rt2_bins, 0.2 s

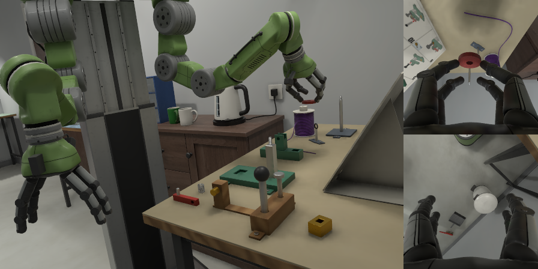R 461 -315 79, 0 0 -100, 57 82 0, 126, tips 18 -74 147, 18 74 147, -18 74 147, -18 -74 147. L 428 457 191, -12 55 -83, -98 -20 0, 37, tips 18 24 147, 18 -29 146, -18 -21 145, -18 20 145. Base. Camera 1053 -365 322, -82 52 -22, 55 82 -12

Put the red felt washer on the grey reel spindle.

0 128 128 128 128 128 128 0 128 128 128 128 128 128 128 128 128 128 128 128 120 167 130 128 128 137 210 128 128 128 128 128 128 128 128 128 128 128 128 128 128 128
